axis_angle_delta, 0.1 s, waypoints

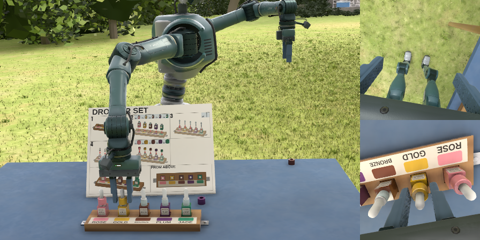R -103 -745 73, -1 0 -100, -100 -2 1, 31. L 461 62 351, 0 0 -100, 0 -100 0, 110. Base. Camera 187 -1943 612, -9 96 -25, 100 8 -4

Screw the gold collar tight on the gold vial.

right position: 0.0 0.0 0.0; rotation: 0.00 -0.01 1.00 12.3; gripper: 1.4
left position: 0.0 0.0 -0.1
base: 0.0 0.0 0.0
